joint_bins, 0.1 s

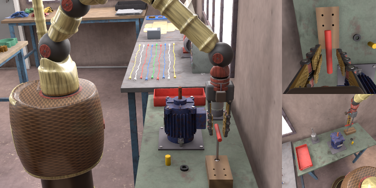R joints 35 35 23 73 0 49 69, 591 -394 168, 0 0 -100, -97 25 0, 36. Torso joints 254. Base. Camera 153 -1464 796, 14 91 -39, 98 -18 -5

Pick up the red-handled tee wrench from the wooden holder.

128 128 128 128 128 128 128 1 128 128 128 128
